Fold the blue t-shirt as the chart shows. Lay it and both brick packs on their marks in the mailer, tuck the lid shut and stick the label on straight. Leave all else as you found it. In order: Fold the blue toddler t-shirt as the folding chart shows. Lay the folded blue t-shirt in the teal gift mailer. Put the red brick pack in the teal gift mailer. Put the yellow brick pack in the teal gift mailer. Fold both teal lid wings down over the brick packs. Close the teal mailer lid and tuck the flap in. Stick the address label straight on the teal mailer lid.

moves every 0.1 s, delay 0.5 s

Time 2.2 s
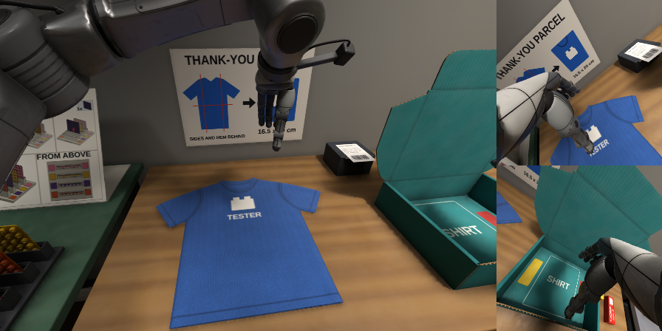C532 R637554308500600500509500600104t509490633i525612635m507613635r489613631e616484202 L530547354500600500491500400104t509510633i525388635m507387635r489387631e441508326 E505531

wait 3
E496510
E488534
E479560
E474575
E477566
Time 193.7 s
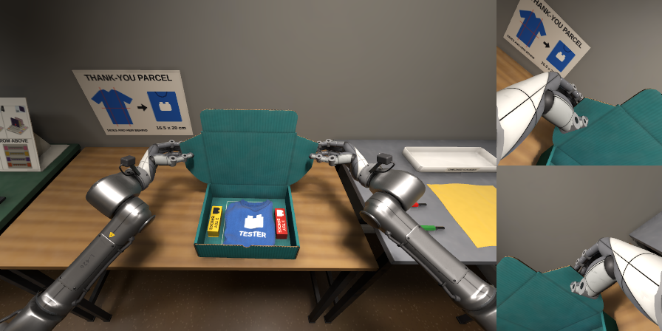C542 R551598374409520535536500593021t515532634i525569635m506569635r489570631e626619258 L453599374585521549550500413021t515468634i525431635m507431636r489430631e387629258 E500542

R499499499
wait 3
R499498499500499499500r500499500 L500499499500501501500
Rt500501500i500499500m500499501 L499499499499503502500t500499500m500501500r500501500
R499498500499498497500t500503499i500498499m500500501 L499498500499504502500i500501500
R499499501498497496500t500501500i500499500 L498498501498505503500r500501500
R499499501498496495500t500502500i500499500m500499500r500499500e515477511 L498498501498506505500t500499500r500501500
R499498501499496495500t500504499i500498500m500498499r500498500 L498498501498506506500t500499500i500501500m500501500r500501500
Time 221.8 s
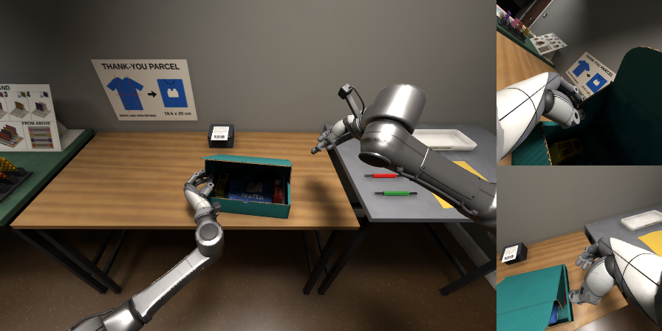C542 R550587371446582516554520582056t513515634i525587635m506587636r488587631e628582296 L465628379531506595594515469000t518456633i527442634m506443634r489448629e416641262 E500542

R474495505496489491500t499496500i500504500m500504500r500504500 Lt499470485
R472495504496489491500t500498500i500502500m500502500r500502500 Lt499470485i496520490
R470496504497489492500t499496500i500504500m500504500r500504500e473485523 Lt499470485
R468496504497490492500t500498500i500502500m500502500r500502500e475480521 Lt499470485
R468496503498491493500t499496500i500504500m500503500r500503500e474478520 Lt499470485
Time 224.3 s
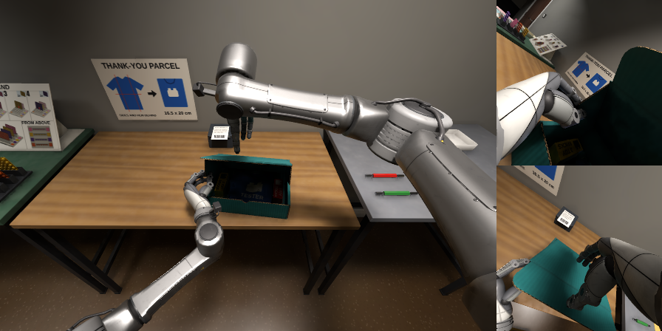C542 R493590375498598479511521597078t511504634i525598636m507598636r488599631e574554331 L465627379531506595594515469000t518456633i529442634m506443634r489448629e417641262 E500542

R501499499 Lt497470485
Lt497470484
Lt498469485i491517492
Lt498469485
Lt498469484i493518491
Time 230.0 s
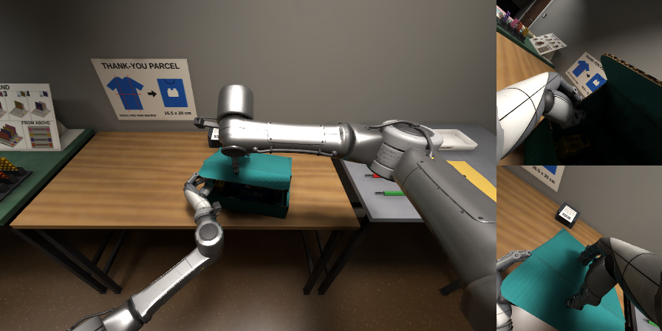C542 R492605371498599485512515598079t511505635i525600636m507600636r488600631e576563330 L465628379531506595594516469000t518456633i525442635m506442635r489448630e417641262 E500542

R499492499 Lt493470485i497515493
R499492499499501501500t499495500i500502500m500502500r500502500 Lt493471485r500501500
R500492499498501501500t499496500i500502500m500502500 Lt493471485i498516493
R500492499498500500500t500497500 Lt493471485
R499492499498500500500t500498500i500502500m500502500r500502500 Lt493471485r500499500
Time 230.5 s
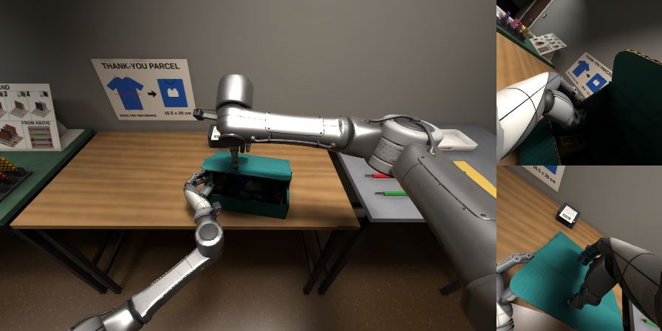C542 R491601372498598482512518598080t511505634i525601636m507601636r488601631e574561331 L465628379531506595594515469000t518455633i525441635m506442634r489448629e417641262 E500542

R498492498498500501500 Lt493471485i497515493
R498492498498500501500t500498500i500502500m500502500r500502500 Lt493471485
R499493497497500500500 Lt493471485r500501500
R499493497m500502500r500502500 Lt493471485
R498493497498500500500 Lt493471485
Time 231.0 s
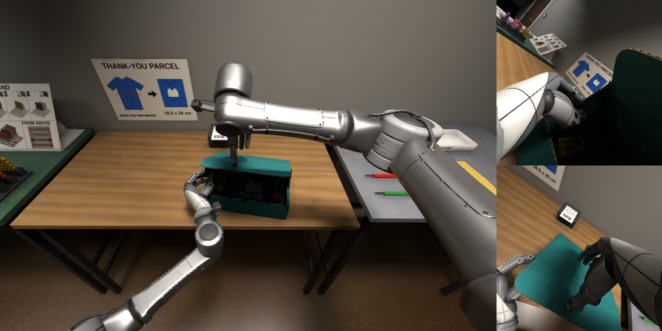C542 R490597372497598478512522597089t510499634i525603636m507603636r488604631e573558331 L465628379531507595594515469000t518455633i526441635m506442634r489449629e417641262 E500542

R498493497i500501500 Lt493471485r500499500
R499495498499500501500 Lt493471485
R500496498 Lt493471485
R500498498499500500500 Lt493471485r500501500
Lt494471485
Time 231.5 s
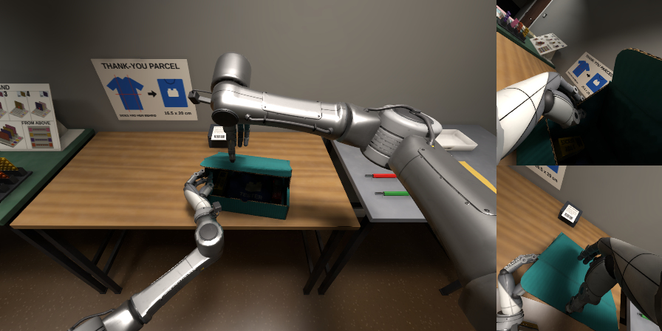C542 R489594371497596474512526596093t510497634i525605636m507606636r488606631e571556332 L465628379531507595594515469000t518455633i526441635m506442634r489449629e417641261 E500542

Lt494471485
Lt494471485r500499500
Rt500499500 Lt494471485
R500500498t500504501i499497501m500499500 Lt494471485
R498500498499500500500t500498500i500501500m500501500r501501500 Lt494471485r500501500
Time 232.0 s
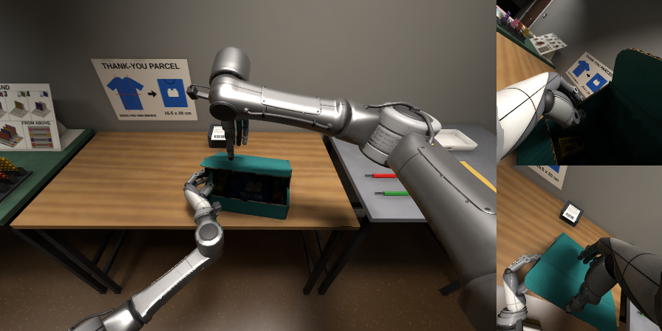C542 R489592371496596472512528595094t510497634i525606636m507606636r488607631e571556332 L465628379531507595594515469000t518455633i526441635m506442634r489449630e417641261 E500542

R496502497498500500500t500498499 Lt494471485
R494503497498500500500t499496499i500503500m500503500r500502500 Lt494471485
R494504497498500501500i500502499 Lt494471485r500499500
R494504497498501501500t500498500i500501500r500502500 Lt494471485i496516493
R494505497498501500500 Lt494471485
R494506498498500500500t500499500i500502500m500501500 Lt494471485r500501500
R496506499r500501500 Lt494471485
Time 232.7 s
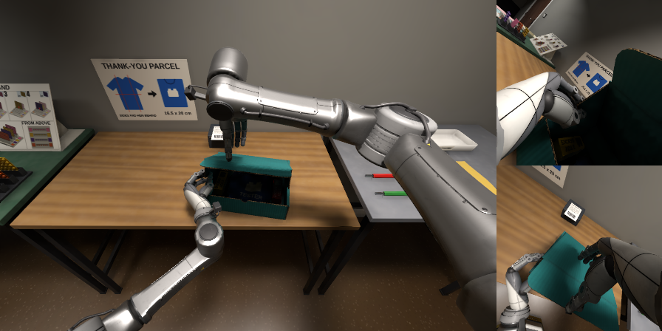C542 R487594370496595470512530595096t509495634i525608636m507607636r489608631e569556332 L465628379531507595594515469000t518455633i526441635m506442634r489449630e417641261 E500542

R497506499 Lt494471485i497517492
R498506498 Lt494471485r500499500
R499506498 Lt494471485
R500506499 Lt494471485i496515493
R501505500 Lt494471485r500501500
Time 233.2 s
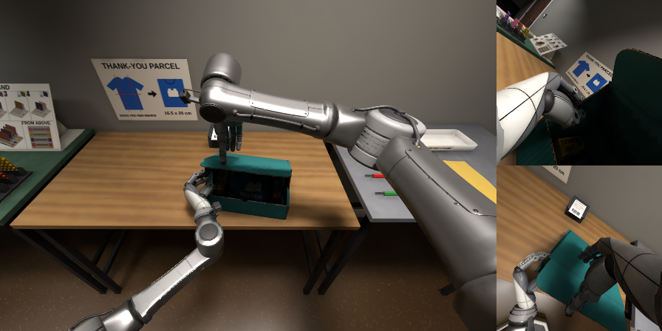C542 R483597370496594466512534593101t509493634i525610635m507609636r489610632e566558332 L465628379531507595594515469000t518455633i525441635m506442634r489449630e417641261 E500542

R501503500 Lt495471485
R501502500 Lt495471485i496516493
Lt495471486r500499500
R501500499 Lt495471486
Lt495471485i495516493
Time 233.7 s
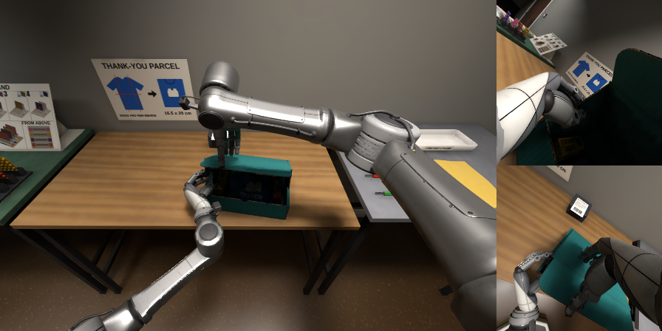C542 R482601370495594466512534593101t509493634i525610635m507609636r489610632e565560332 L465628379531507595594515469000t518455633i526441635m506442634r489448630e417641261 E500542

Lt495471485r500501500
Rt500502500 Lt495471485
R501500499 Lt495471485i496517492
R501501499501500500500 Lt495471485r500499500
R501502499502500500500t500503501 Lt495471486i497518492
R501503500502500500500 Lt495471486
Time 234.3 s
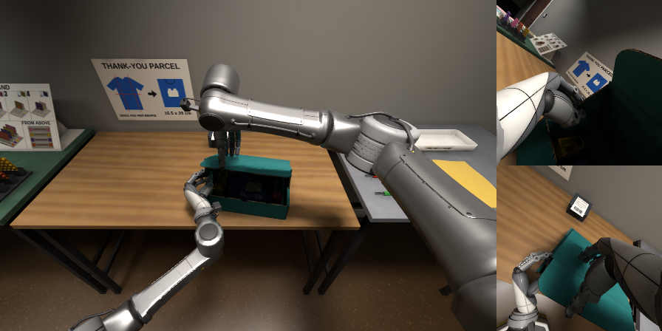C542 R483601370495594466512534593102t509491633i525610635m507609636r489610632e565561332 L465628379531507595594515469000t518455633i526441635m506442634r489448630e417641261 E500542

R501504500503500500500 Lt495471485i496517492r500501500
R501505499504500500500t501506502 Lt496470485i494515493m500505498
R501505499504500500500t501507502 Lt496470485
R501505499504500499500t501508502 Lt496470485i496517492r500499500
R501505498505500499500t501510502 Lt496470485
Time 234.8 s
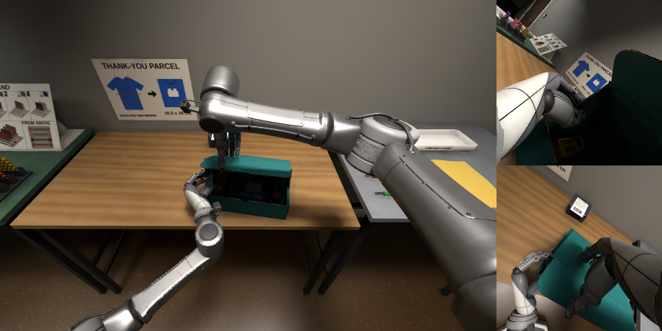C542 R483602370496595468513532594104t509489633i525610635m507609636r489610632e565561332 L465628379531506595594515469000t518456633i528441635m506443634r489448630e417641262 E500542

R501505498506500499500t501509502 Lt496471485i496518492
R501505498506500500500t501509502e502501500 Lt496470485i499520491m500506497r500501500
R501504498505500500500t501510503 Lt496470485
R501504499505500499500 Lt496470485
R501504499505500499500t502511503 Lt496470485
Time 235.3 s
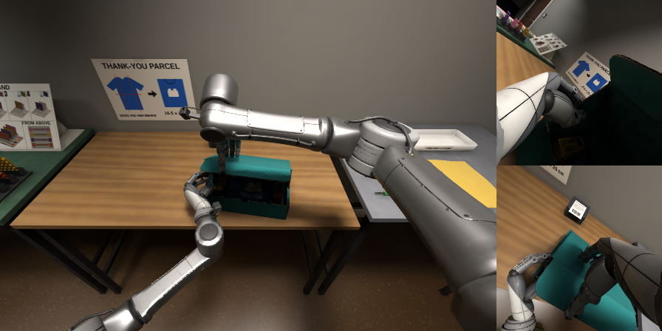C542 R482605370497597475513526596104t509490633i525610635m507609636r489610632e566563331 L465628379531506595594515468000t518455633i522441635m506442634r489449630e417641262 E500542

R501504498506500500500t502512503 Lt495470485
R501504499506500500500 Lt495470485
R501503499505500499500t502512503 Lt495470485
R501503499505500499500t502512502 Lt495470485
R501503499506500499500 Lt495470485i499519491
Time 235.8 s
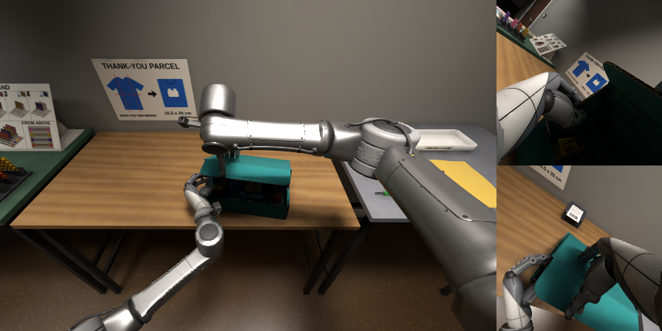C542 R482607371498598482514518597104t509490633i525610635m507609636r489610632e567563331 L465628379531506595594516468000t518455633i523441635m507442634r489449630e417641262 E500542

R501503499506500500500 Lt495470485
R501502499505500500500 Lt495470485i500520491
R501502499504500499500 Lt495470485i502521490
R501501499504500499500 Lt495470485
Rt501509502 Lt495470485i499519491
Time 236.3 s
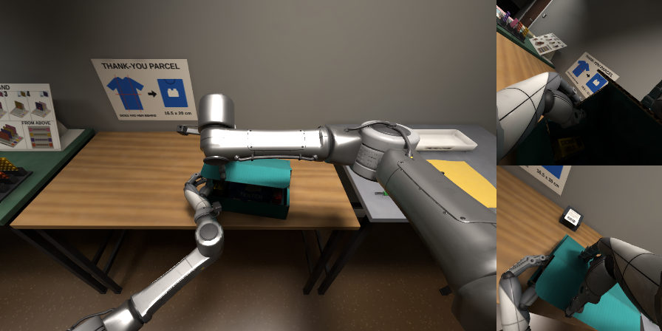C542 R482608370499600491514509599101t509492634i525610635m507609636r489610632e567565331 L465628379531506595594516468000t518455633i521441635m507442634r489449630e417641262 E500542

R501500500502500500500 Lt495470485i498517492
Rt501508502 Lt495470485
Lt495470484
Rt501507502 Lt495469485i495514494
Lt495470485i494513494
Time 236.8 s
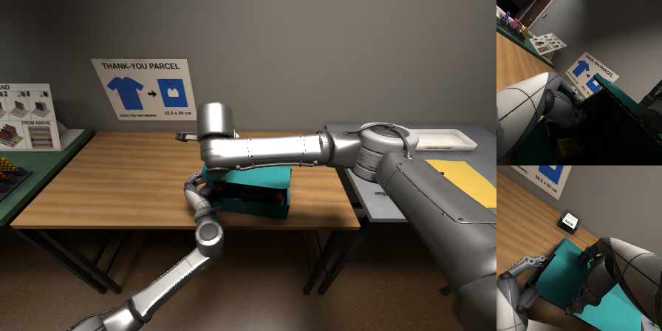C542 R482609370500600497513503599100t509494634i525610635m507609636r489610632e567565331 L465628379531506595594515469000t518456633i524442635m507442634r489449630e417641262 E500542

R501501499 Lt495469485i494514494
R501501499502500500500 Lt495470485i496516493
R501502499503500500500t501506501 Lt495470485i497518492
R501502499504500500500t500503501i500499500 Lt495470485
R501502499505500499500t500504501i500497501m500499500 Lt496470485i496517493
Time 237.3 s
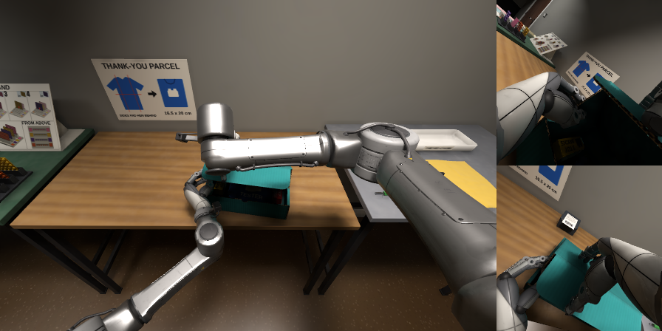C542 R483609371500600497513503599100t509494634i525610635m507609636r489610632e568565331 L465628379531506595594515469000t518456633i526441635m507442634r489449630e417641262 E500542

R501503498505500499500t500500499i500499500r500499500 Lt496470485i495516493
R500503498505500499500t500504501i500498501 Lt496469485m499506498
R501503498505500500500t500511502i499495501m500498500 Lt496470485
R501503499505500500500t500520503i499491502m500495500 Lt496470484i495516492
R501504499505500499500t500520502i499492501r500499500 Lt496469484
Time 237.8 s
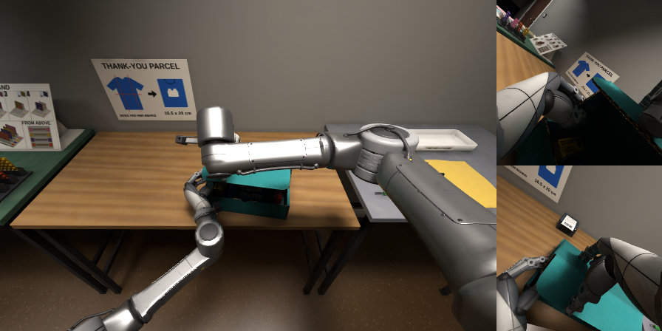C542 R483609371500600502513498599100t509493634i525609636m507609636r489610632e568566331 L465628379531506595594515469000t518456633i527441635m507442634r489449630e417641262 E500542

R500503499505501499500t500523501i500491501m500495500 Lt497469484i496517492
R500502499505500499500t499513501i500497500m500499500r500495500 Lt496470485i497518492
R501502498505500500500t499504500i500499500r500493500 Lt496470485
R501502498505500500500t499499499i500501499m500502500 Lt497470485i494516493
R501503499505500499500t499497499i500502499r500498500 Lt497469484
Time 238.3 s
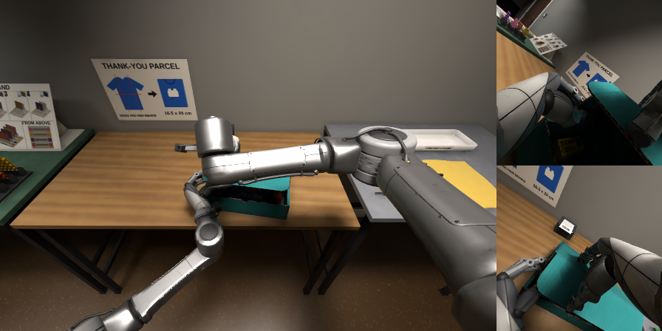C542 R483611370501600510513490599087t510500635i524602637m507605636r489609632e568567331 L465628379531506595594515469000t518455633i525441635m507442635r489449630e417641262 E500542

R500503499505500499500t499492498i501506498r500503500 Lt497470485i495517492
R500503499505500499500i501504499m500501500 Lt497470485i498519491
R501503498505500499500t499495499i500501500m500500499r500502500e499500500 Lt497469485i499521490r500501500
R501503498505500500500t500499500 Lt497469484
R501503499505500500500t500502500i500499500m500499500r500499500 Lt497469485i499520491
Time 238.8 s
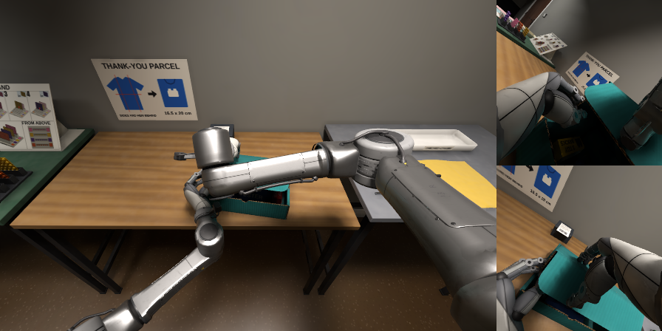C542 R483612371502598518513482597083t511503635i524602637m507604636r489602631e567569330 L465628379531506595594515469000t518455633i523441635m507442635r489450630e417641262 E500542

R501504499505500499500t500503501 Lt497469484r500499500
R501503499505500499500t500511501i500496500m500497500r500497500 Lt497469484
R501503498505500499500t501521501i499490501m500493500 Lt497469484i498519491
R501503498505500499500t501526500i499487502m500492500r500497500 Lt497469484r500501500
R501502499505500500500t501524499i499487501m500492500r500495500 Lt497469484i496518492
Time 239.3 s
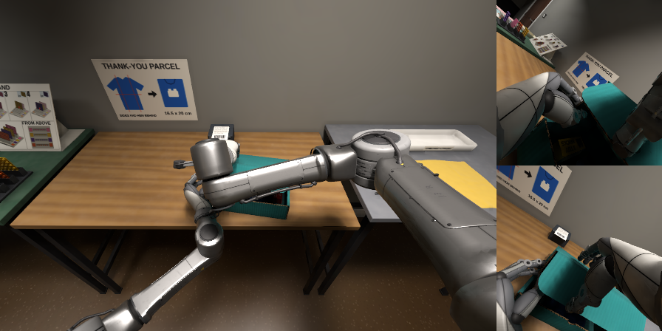C542 R482613371503597526513474596091t510498634i525605636m507604635r489605632e567569330 L465628379531506595594516468000t518456633i522441635m506443635r489450630e417641262 E500542

R500503499504500500500t499491499i501500499m500501500r500499500 Lt497469484i493513494
R500503499503500500500t498484498i501502498 Lt497468484i494515493r500499500
R501502499502500500500t497481497m500503500 Lt497469484i498519491
Rt498488498i500502499 Lt497469485
Ri500501500 Lt497469485r500501500
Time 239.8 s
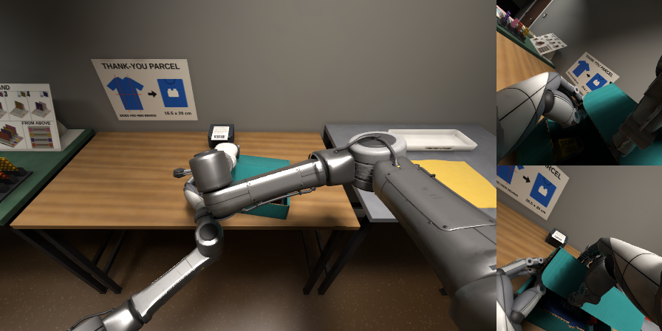C542 R483614371505594534513466593067t513515635i524598637m507598635r489601631e566570330 L465628379531506595594515469000t517456633i528442635m507443635r489450630e417641262 E500542

Rt500499500i500499501 Lt497469484i498520490
Rt501508501i500494501r500498500 Lt497469484
Rt501518502i499489501m499496500r500494500 Lt497469484i497519491r500499500
Rt501527502i499484501m499493500 Lt497469484i494515493
Rt501527501i499482501m500491500r500496500 Lt497468485i493514494
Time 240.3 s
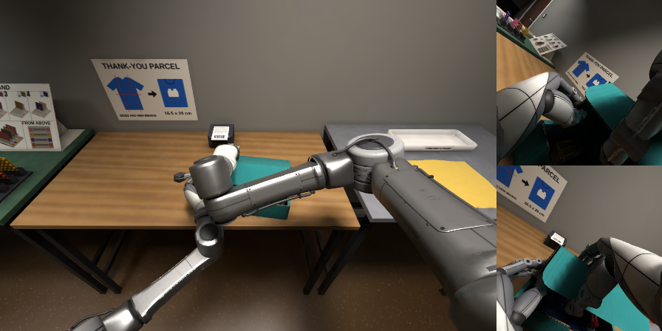C542 R483614371505593537513463592092t509494632i525602634m507602635r489601631e566571330 L465628379531506595594516468000t518456633i522441635m506443635r489449630e417641262 E500542

Rt500522501i499485501m500492500 Lt498468484i494515493r500501500
Rt500517501i499487501 Lt497469484i496518491
Rt499514501i499488501m500494500 Lt497469484i496519491
Rt499512501i499489501m500495500r500497500 Lt497469484r500499500
Rt499508501i500493501m500496500r500498500 Lt497469484i497519491
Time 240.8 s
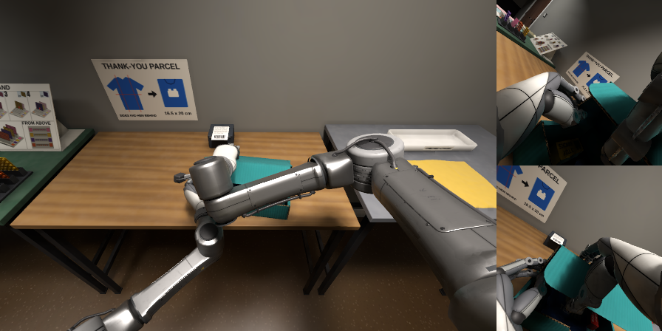C542 R483614371505593538513462592086t510500633i525601635m507602635r489600631e566571330 L465628379531506595594515468000t518456633i525441635m506443635r489449630e417641262 E500542

R501500499498500500500t500502500i500498500m500499500r500499500 Lt498469484i494517492
R501499498t500501500i500501500m500501500r500501500 Lt498469485i493516493r500501500
R501499497497500500500t500501500 Lt498469485
R501499497496500500500 Lt498469484i496519491
R501498497496500501500t500500501m500499500 Lt498469484r500499500
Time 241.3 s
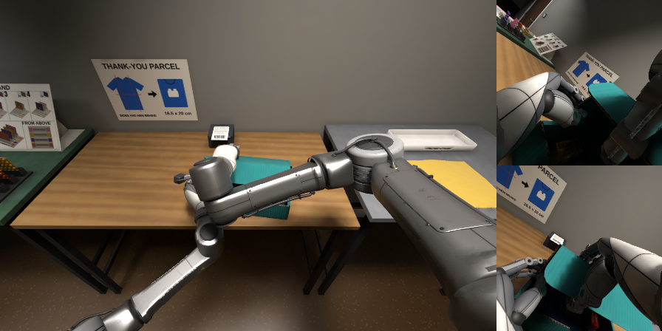C542 R483614371505592538513462591086t510499633i525602635m507602635r489600631e566571330 L465628379531506595594515469000t518456634i529441635m507443635r489450630e417641262 E500542

R501498497497500501500t500498500i500500501m500501500r500501500 Lt498469484
R501498496497500501500t499494500i499504500m500504500r500506500 Lt498469484
R501497496496500501500t500497500i499501500m499502500r500505500 Lt498469484r500501500
R501497497496499500500t499495500i499503500m499504500r500507500 Lt499469484
R501497498497499500500t500498500r500503500 Lt499469484
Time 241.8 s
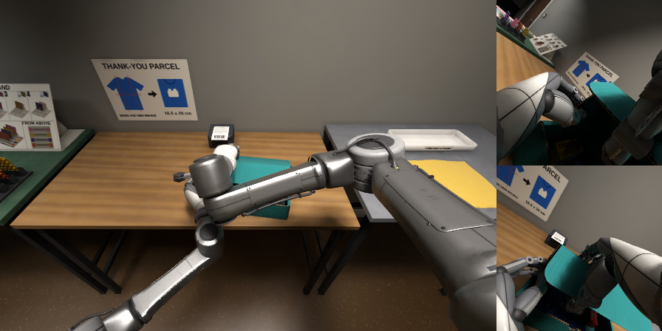C542 R483614370504594534512466593091t510498633i525605635m507605635r489602631e566571330 L465628379531506595594515468000t518455633i526441635m506443635r489450630e417641262 E500542

R502497498496500501500t499496499m500505501r500504500e502495501 Lt499469484r500499500
R502497498496500501500t500499499i500501500m500502500r500501500 Lt499469484
R501496499496500501500t500498499i500502500r500502500 Lt499469484
R500496499496500501500t500500501 Lt499469484r500501500
R501496499495500500500 Lt499469484
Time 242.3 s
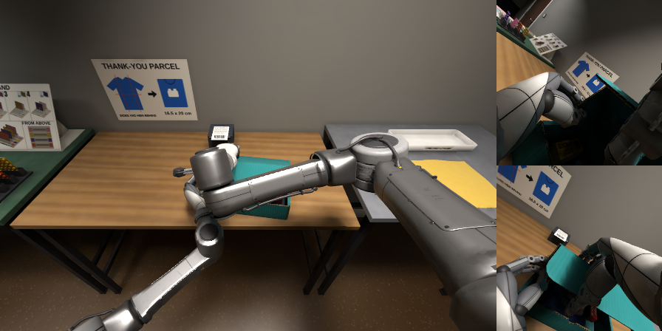C542 R483613368503596528512472595104t509490633i525611635m506611635r489611631e567571330 L465628379531506595594515469000t518455633i526441635m506443635r489450630e417641262 E500542

R501496500494500500500i500499500 Lt499469484
R501495501494500501500t500504501 Lt499469484i495520491r500499500
R502494501494500501500 Lt499469484
R503495501494500501500t501507503 Lt499469484i494519491
R503495502493500501500t501507503m500498501 Lt500469484i491517492r500501500
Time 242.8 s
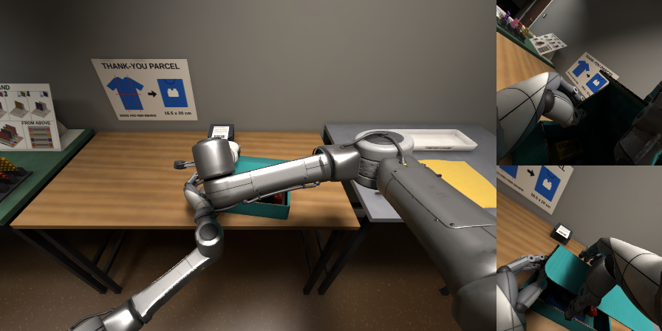C542 R483612368502598519512481597104t508487632i525613635m506613635r489613631e568569330 L465628379531506595594515469000t518455633i526441635m507443635r489450630e417641262 E500542

R503495502493500501500t501507503 Lt500468484
R503495501494501501500t501507502i500498501 Lt500468484i493519491
R503496501494501501500t501508502i500499501m500498500 Lt500469484i497521490r500499500
R502496502495500501500m500497500 Lt500469484
R502497502496500500500 Lt500469484i500521490
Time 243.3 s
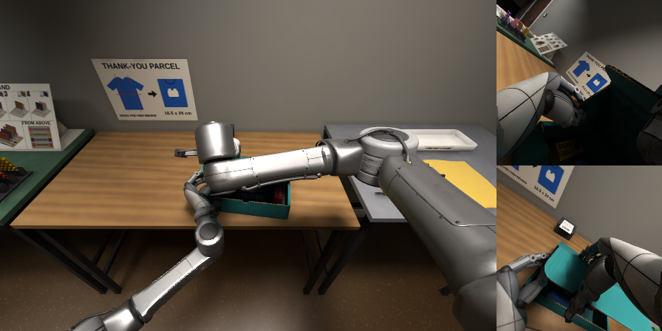C542 R483610368501600507512493599104t508487632i525613634m506614635r489613631e569567331 L465628379531506595594515469000t518456634i528441635m507443635r489449630e417641262 E500542

R502498502497500500500t501510503i500497501r500497500 Lt500469484r500501500
R502499502497500500500t500512504i499496502m500497501r500494500 Lt500469484
R502500502t500511504 Lt500469484i497520490
R502500503t500510503 Lt500469484r500499500
R502500504498500500500t500509502m500497500 Lt500469484
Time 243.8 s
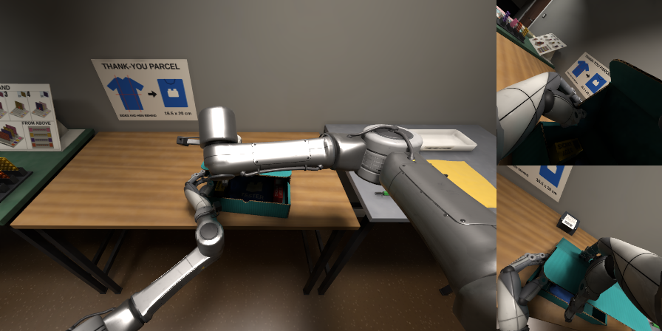C542 R484608368499600498512502599104t508487631i525613635m507614635r489613631e569566331 L466627379531506595594516468000t518455633i521441635m506443635r489449630e417641262 E500542

R502500504t500508502i500497501 Lt500468484i497519491
R502500504t499508502 Lt500468484r500501500
R502500504499501501500t499508502 Lt500469484i497520490
R502500504t500509502i500499500 Lt500469484
Rt500510503m499500500 Lt500469484r500499500
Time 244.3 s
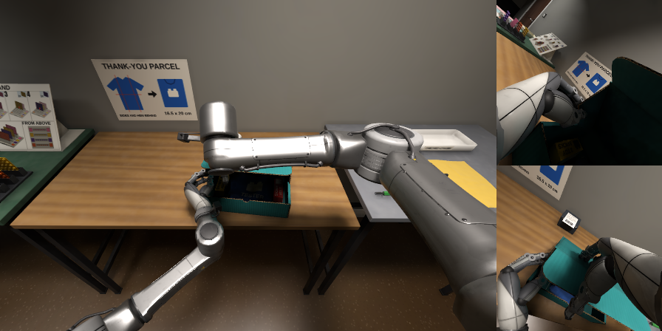C542 R484608369499600495512505599104t509490633i525611635m507612636r489607631e569565331 L466628379531506595594515468000t518456633i524442635m507443635r489450630e417641262 E500542

R501501503t500510503 Lt500469484i495518491
Rt500511503 Lt500468484
Rt500513503 Lt500468484i493517492r500501500
Rt500513503i500500501 Lt501468484
Rt500512503 Lt501467484i493518492
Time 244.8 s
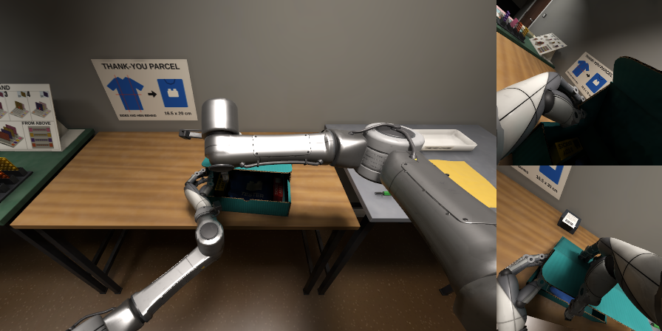C542 R484607370498600495512505599104t508488632i525609635m507611635r489607631e570565331 L465628380531506595594515469000t518456634i527442635m507443635r489450630e417641263 E500542

Rt499509503 Lt501468484i496520490r500499500
R501500501t499510503i500498501m500499501 Lt501469484
Rt500511503i499500500 Lt501468484i492518491
Rt500514504m500499500 Lt501468484r500501500
Rt500513504 Lt502468483i491518491
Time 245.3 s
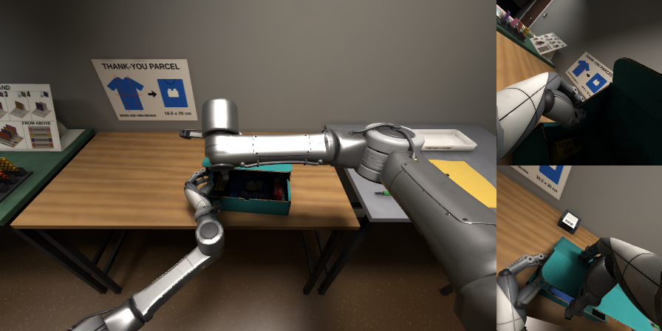C542 R484608370498600495512505599104t509489632i525610635m506611635r489607631e569565331 L465627380531506595594515469000t518455634i526441635m506442635r489450630e417641263 E500542

R501501502499500499500t500512503i500499500 Lt502467484
Rt500512503 Lt502467483r500499500
R501500502t500514504 Lt503467483i490519491m500504498
Rt500516505 Lt503467484
R501500501499500500500t500514505i500499501 Lt503466483r500501500
Rt500504501i500500501m500499500 Lt503468483i494521489
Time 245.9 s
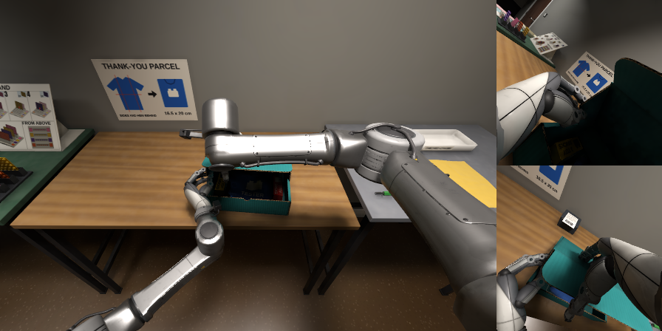C542 R484607370498600495512505599104t508486631i525611635m506612635r489607631e570565331 L465628380531506595594514469000t517457634i531442635m506444635r489450630e417641263 E500542

R501500501498500500500t500496498m500501500 Lt503468483i494522489m499506497
R501499500i500501500r500501500 Lt503468483r500499500
R501498499499500500500 Lt503468483
Lt503468483
R500497497499499500500 Lt503468483r500501500
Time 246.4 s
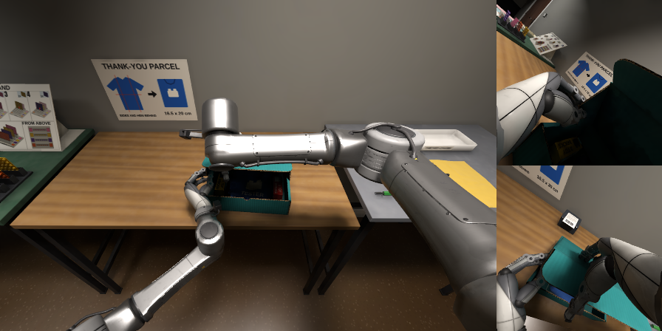C542 R484607370499600495511506599104t508487632i525611635m506612635r489607631e570565331 L465627380531506595594515469000t518455634i527441635m507442635r489450630e417641263 E500542

R500496495t500503501e500494501 Lt503468483
R501495493499499500500t500503501r500501500e501494501 Lt503468484
R501494492t500504502i500501500r500504500 Lt503468484r500499500
R500493492499499500500t500504502r500505500 Lt503468483
R500494494t500504502 Lt504468483
